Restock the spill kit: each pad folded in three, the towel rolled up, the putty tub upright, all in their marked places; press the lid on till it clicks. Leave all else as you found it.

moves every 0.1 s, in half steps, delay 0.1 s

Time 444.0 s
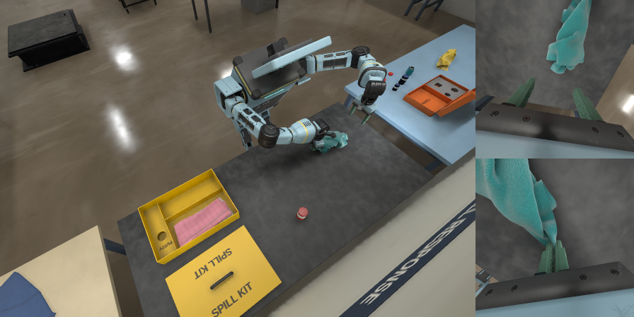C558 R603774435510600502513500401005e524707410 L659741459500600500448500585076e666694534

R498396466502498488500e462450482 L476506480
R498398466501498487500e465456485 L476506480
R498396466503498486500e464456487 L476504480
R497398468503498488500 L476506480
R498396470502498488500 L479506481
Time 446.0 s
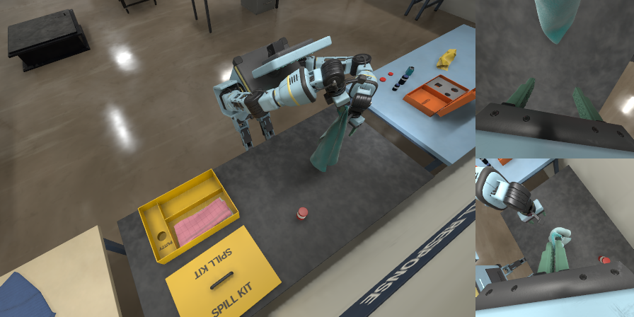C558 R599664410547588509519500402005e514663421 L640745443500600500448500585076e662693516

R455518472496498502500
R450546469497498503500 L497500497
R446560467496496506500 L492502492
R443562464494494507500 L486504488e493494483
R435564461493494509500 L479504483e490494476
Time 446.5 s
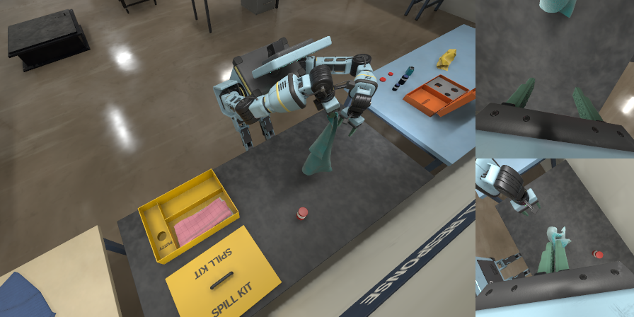C558 R586672401545589507522496402005e499670409 L639745442500600500448500585076e661693515

R426566456494492511500 L470504476e485492471
R423568453492492512500e431538471 L467508473e483498466
R423564453491492510500e429532476 L466506471
R422560455491492510500e430534480 L466504471
R422568455492492512500e432540484 L464510472
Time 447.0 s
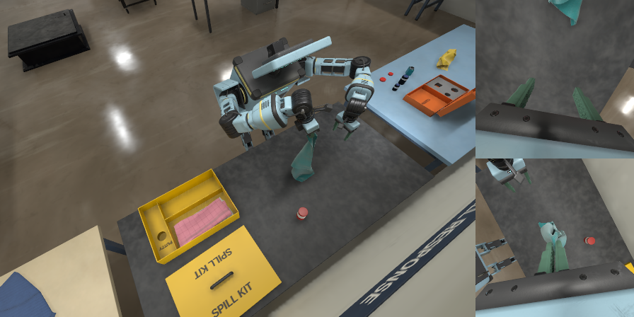C558 R566690389536593502529491405005e480681401 L631747435500600500448500585076e657692506

R423566453491492510500e436534488 L466508471
R426568454491492510500e438536492 L466508471
R426572456491494510500e443536494 L466508471
R430574458491494510500e445534498 L466506471
R432578460491492510500 L464508472
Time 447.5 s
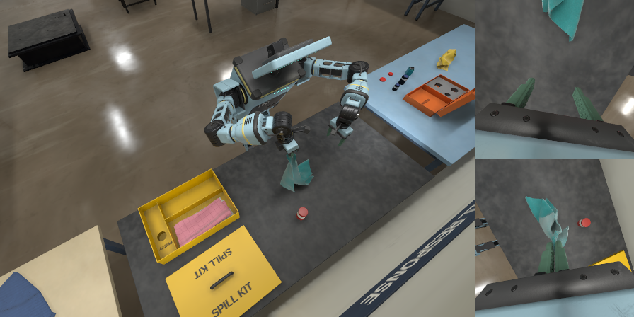C558 R545710377526596497536487408005e463691399 L622749427500600500448500585076e651693497

R436580462491492510500 L466506471
R438584462492492512500 L466508471
R440584463491492510500 L466506471
R438584463491494510500 L466506471
R437582464491494510500e455526513 L466508471e469498470
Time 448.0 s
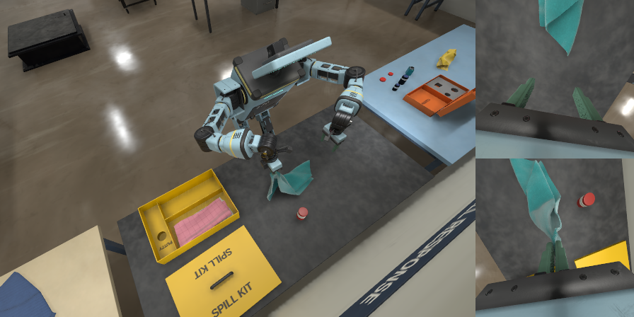C558 R528732366517598491544484412005e450702401 L612751419500600500448500585076e644695488

R438584462491492510500e460526513 L466508471
R441580464491492510500e462526514 L467506473
R454562474492496508500e475522508 L476506480
R473534483495498504500e485510506 L486500487
R489518494
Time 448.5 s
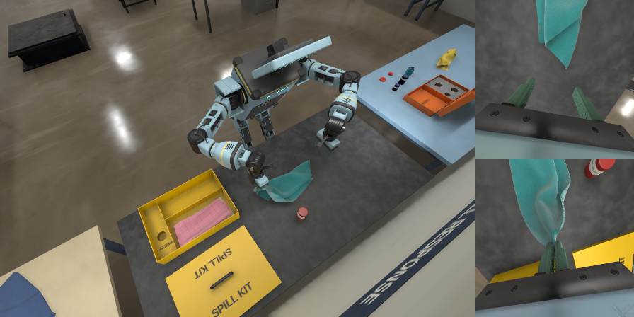C558 R513752357509598485550482415004e441708404 L604753412500600500448500585076e637695481

R497502497498498501500 L499498498
hold
hold
hold
hold
hold
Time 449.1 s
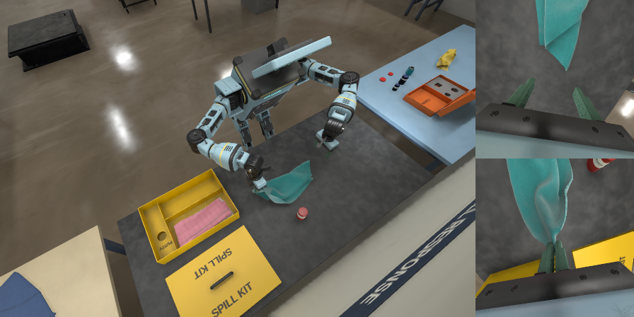C558 R512753357509598484551482416004e441707404 L604753412500600500448500585076e637695481

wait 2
L495520509500500500496
L491544519
L488562527500500500496
L487570530
L486576532500500500496e515528509
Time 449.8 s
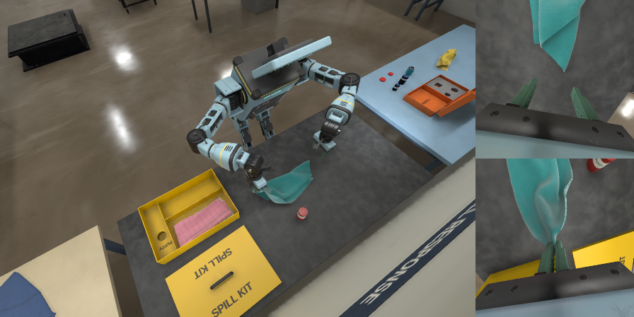C558 R512753357509598484551482416004e441707404 L602763416500600500448500585067e640701483

L485572531
L489554524500500500496
L493534514
L498516505500500500496
hold
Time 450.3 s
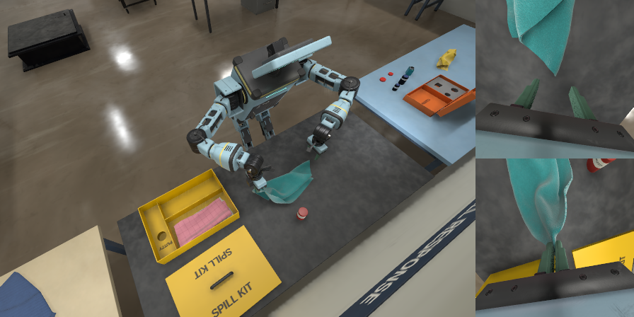C558 R512753357509598484551482416004e441707404 L599777423500600500448500585055e642706484

L500500500500500500496
hold
L500500500500500500496
hold
L500500500500500500496
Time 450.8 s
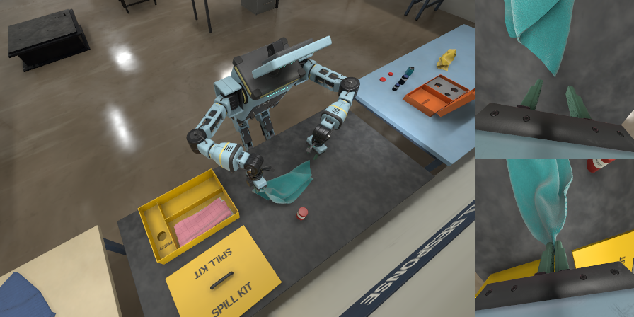C558 R512753357509598484551482416004e441707404 L599778423500600500448500585047e642706484

hold
L496508495500502500496
L483532475501506502500
L473556464501510502500
L480568474e469538474
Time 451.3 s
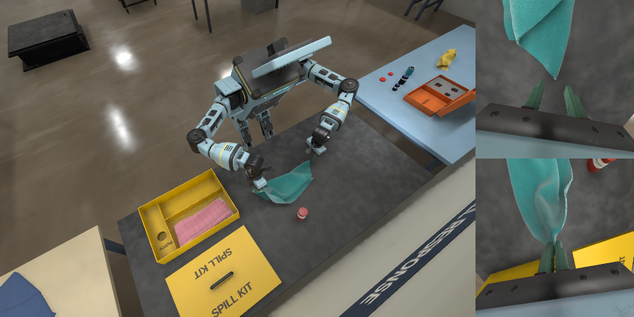C558 R512753357509598484551482416004e441707404 L596782419499600500451500587039e637711480

L493564488e480530485
L498544496
L500520500
hold
L500504500
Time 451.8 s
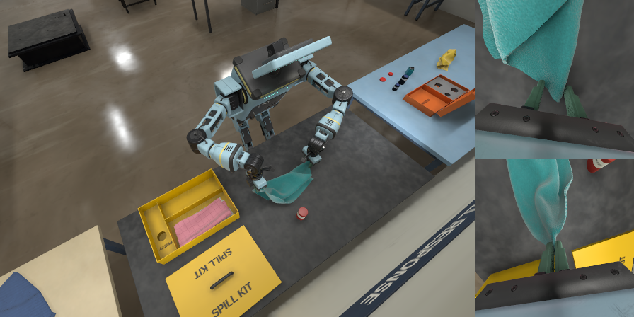C558 R512753357509598484551482416004e441707404 L594794417500600500452500588039e635715478

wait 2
L501502502500500500496
L501504502
L500508500499500498496
L501508502497500497496
hold
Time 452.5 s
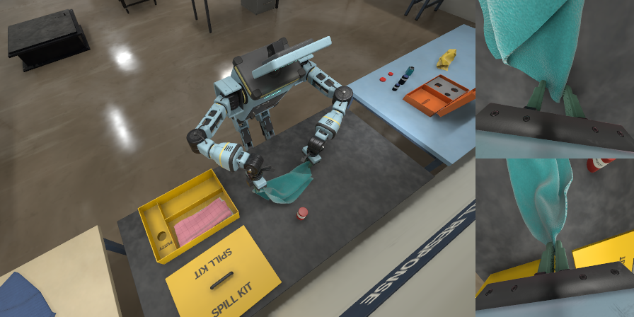C558 R512753357509598484551482416004e441707404 L595794416501600498452502588031e635715478

R502500499 L502508504499500498496
L503508503499500498500
L502510504499500498496
L502510504499500498500
L500510504500500500496
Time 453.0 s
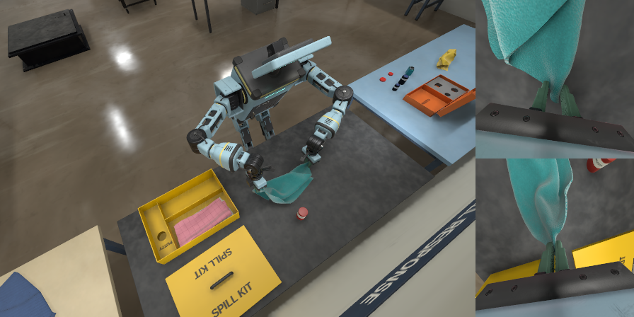C558 R513753357509598484551482416004e441707404 L595794416503600495452506588024e636715478

L499510503
L497510503503500501496
L496510502
L496510502503500501496
hold
